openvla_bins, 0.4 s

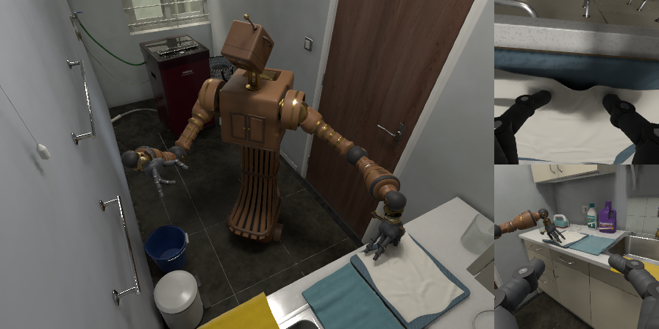R -269 40 1106, 92 26 -30, -40 62 -68, 70, tips 0 -44 145, 23 102 129, 0 43 147, -23 103 129. L 594 344 1183, 13 88 46, 90 -30 33, 56, tips 0 38 145, 23 -103 129, 0 -36 146, -23 -103 129. Camera 1998, -1 -74 -67

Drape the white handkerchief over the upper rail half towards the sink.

126 128 128 128 128 128 141 128 128 128 128 128 128 128 128 128 128 128 128 126 130 125 128 128 128 87 128 125 128 128 128 128 128 133 128 128 128 128
